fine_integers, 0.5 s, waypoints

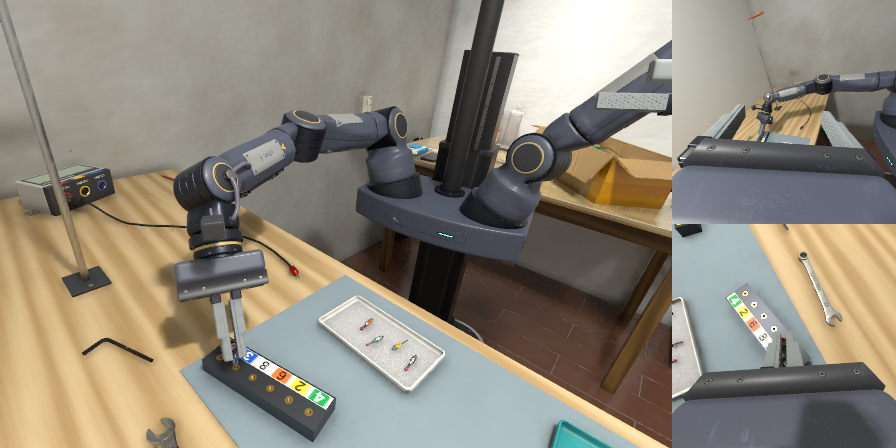R 778 -45 52, 34 54 -77, 84 -54 0, 6. L 456 280 389, 27 -96 -7, -92 -23 -32, 110. Camera 994 225 405, -77 -46 -45, -54 84 7
77774,-4464,5200,-23463,-12907,-8527,616,45628,27954,38874,13228,-13951,15858,11000

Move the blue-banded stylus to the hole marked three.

77802,-4408,4705,-23699,-12573,-8658,576,45617,27949,38881,13226,-13965,15863,11000
